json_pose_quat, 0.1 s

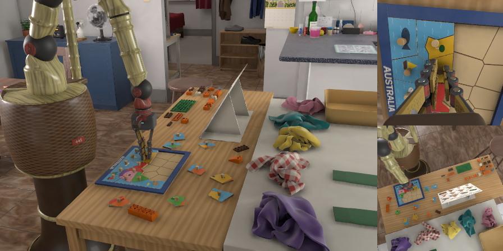R 454 146 33, 0 0 -100, 88 48 -1, 9. Base. Camera 1470 -808 725, -59 71 -38, 78 63 -3
{"arm": {"position": [0.454, 0.146, 0.033], "rotation": [0.001, -0.512, -0.859, 0.003], "gripper": 0.009}, "base": [0.000, 0.000, 0.000]}

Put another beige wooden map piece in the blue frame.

{"arm": {"position": [0.454, 0.145, 0.033], "gripper": 0.025}}
